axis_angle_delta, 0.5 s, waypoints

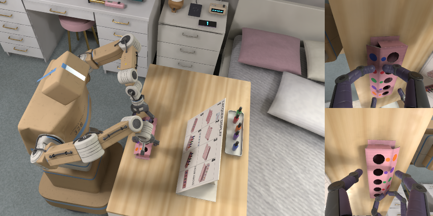R 461 -69 59, -2 26 -97, -100 0 2, 78, tips 0 -47 146, 0 47 147. L 430 56 33, 28 -25 -93, 96 7 27, 14, tips 0 16 131, 0 -16 130. Base. Camera 586 -772 1404, -5 57 -82, 99 16 5

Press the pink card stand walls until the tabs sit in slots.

right position: 0.2 -0.1 -3.2; rotation: -0.01 0.95 0.30 8.8; gripper: 7.8; thumb: 0.0 0.0 0.0; index: 0.0 0.0 0.0
left position: 0.3 -0.1 0.4; rotation: -0.03 0.09 1.00 0.5; gripper: 1.6; thumb: 0.0 0.1 0.0; index: 0.0 0.0 0.1
base: 0.0 0.0 0.0
